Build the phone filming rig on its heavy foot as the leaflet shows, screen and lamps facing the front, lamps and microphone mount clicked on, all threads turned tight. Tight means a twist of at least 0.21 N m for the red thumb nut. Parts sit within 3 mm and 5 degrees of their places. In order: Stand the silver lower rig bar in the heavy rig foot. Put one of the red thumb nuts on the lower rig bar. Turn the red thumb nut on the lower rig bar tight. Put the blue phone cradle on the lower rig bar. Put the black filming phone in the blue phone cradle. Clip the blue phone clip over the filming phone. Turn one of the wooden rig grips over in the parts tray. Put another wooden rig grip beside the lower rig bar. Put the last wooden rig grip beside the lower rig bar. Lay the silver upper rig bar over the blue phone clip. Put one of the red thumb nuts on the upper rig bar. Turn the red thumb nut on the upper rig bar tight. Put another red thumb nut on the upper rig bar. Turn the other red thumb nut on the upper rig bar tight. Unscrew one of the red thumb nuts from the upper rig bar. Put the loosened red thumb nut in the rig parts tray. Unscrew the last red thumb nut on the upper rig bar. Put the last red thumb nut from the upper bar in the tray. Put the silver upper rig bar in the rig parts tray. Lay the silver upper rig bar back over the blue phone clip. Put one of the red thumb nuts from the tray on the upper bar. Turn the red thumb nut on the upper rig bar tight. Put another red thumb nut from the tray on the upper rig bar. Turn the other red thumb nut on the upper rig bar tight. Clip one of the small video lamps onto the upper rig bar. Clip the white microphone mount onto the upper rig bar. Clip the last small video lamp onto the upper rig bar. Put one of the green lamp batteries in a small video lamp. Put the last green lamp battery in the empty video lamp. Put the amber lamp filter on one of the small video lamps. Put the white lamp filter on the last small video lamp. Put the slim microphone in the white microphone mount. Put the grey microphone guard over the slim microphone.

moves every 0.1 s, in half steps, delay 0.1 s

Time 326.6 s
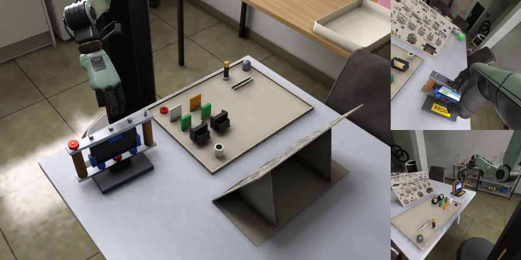C546 R439700473501600500541499409039t520527649i531585650m508585650r487549579e420658584

R476492465498536500500
R475492465498536500500
R475492465500536502500
R476492465500536502500
R478494463498536502500
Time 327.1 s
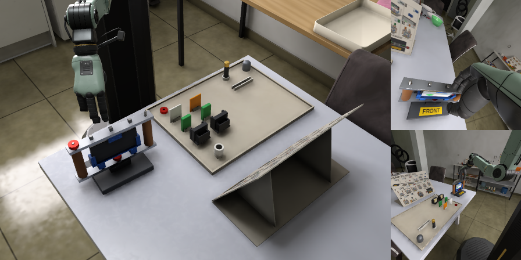C546 R432698464501600500507500400039t520527649i531585650m508585650r487549579e421658579

R476496465498536502500
R475494465500536500500
R476496465500536500500
R476496463500536502500
R476498465500536502500
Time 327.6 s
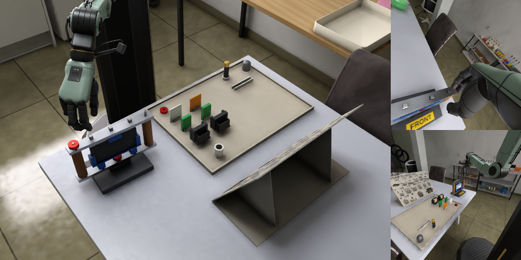C546 R425697454501600500472500404039t520527649i531585650m508585650r487549579e422656570

R475500465500538502500
R476502465500536502500
R476500463498536502500
R477502467498534502500
R481506470500530500500
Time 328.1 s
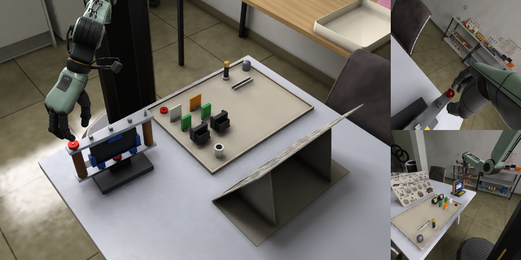C546 R418697444500600499440499420039t520527649i531585650m508585650r487549579e424653557

R487512480500522500500
R492518489500512502500
R495516497
hold
hold
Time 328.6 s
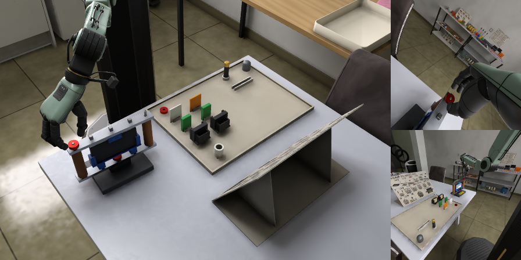C546 R415701440499600500430499429039t520527649i531585650m508585650r487549579e425650550

R500500500
hold
R500508500i500499500m500499500
R500518500t500505499i500497499m500497499
R500524500t500501500i500498500m500498500
R502522500t500501500m500499500
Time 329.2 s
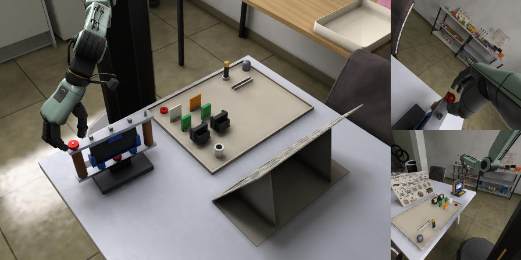C546 R415703440499600500430499429036t520528648i531584650m508584650r487549579e425650550

R500516500t500505499i499497499m500498499r500500499
R500506500t499500500i500499500m500499500r500500501
Rt500499500m500501500
Rm500501501
Ri500501500
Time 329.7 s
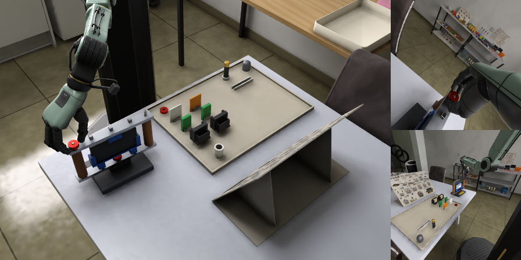C546 R416706440499600500430499429032t519531648i531582650m508582649r487549580e425650550

Rt500502500i500496500m500497500
Rt500504501i500495500m500495500
Ri500495500m500495500
Rt500504500i500494500m500495500
Rt500506500i500495500m500495500
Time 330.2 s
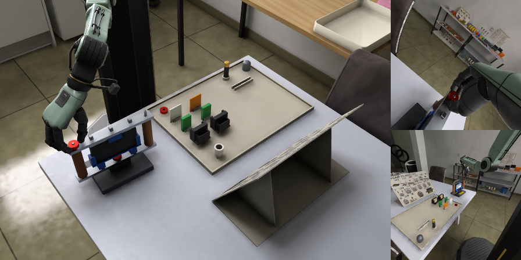C546 R416706440499600500430499429025t520533649i531577650m508578650r487549580e425650550

Rt500501500i500499500m500495500
Rt500502499i499497499m500499499
Rt501511497i499493498m500496498r500500498
Rt502520494i498489497m499492496r500500496
Rt502523493i498488496m499490496
Rt502523493i498488496r500500496
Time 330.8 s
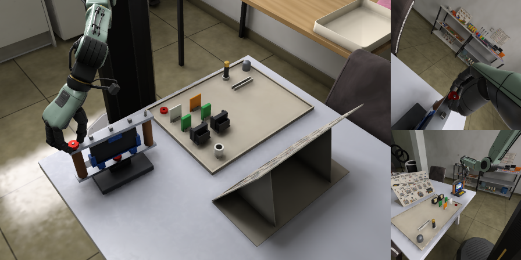C546 R416706440499600500430499429020t520535649i531574650m508574650r487549578e425650550

Ri498487496r500500497
Rt503523493m500490496r500500497
Rt503524492r500501497
Rr500501497
R500500500500488500500t503525492i498487496r500501497
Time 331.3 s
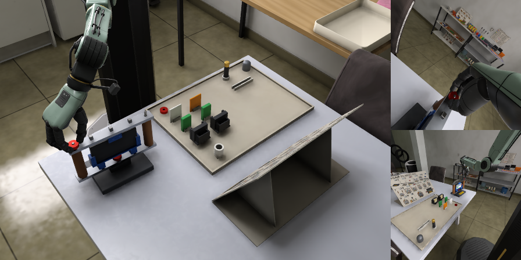C546 R416706440499600500430499429019t519536649i531574650m508574649r487549573e425650550

R500500500500462500500r500501497
R500500500500444498500
R500498500500442498500m500490496r500501498
R500500498500444500500
R502500498500444500500t495524492i497485495r500501499
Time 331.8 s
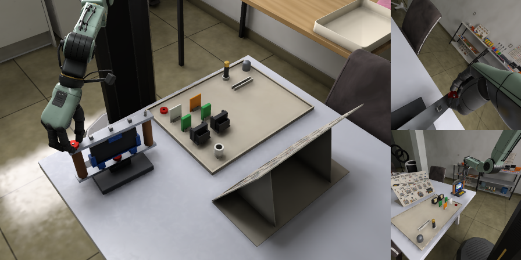C546 R415706440500600500459500409017t525537649i532575651m507572649r486551568e421652555

R502500500500444498500t492524492m500493497
R502500500500444498500
R502500500500444500500t491524492
R502500500498446500500
R500500500500464498500
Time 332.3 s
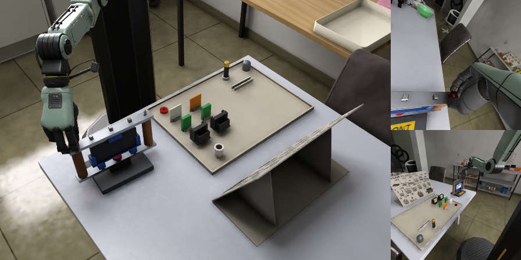C546 R415706440500600500511500401017t524537649i532574650m507572649r486552567e417652555

hold
R498500500500498500500
hold
R500500500500498500500i497487495m500489495
R498500500500478500500
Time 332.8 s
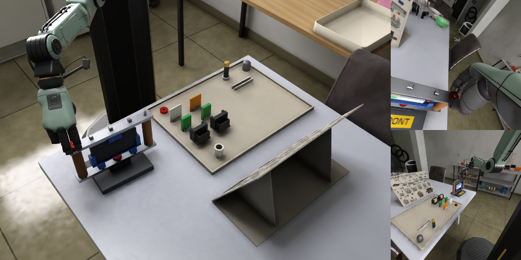C546 R416706440500600499526499404018t520537649i532573650m507574650r486552567e415651553

R498500500500454500500
R498500500502440500500
R498500500502434500500
R498500498500432500500
R498500498500432500500
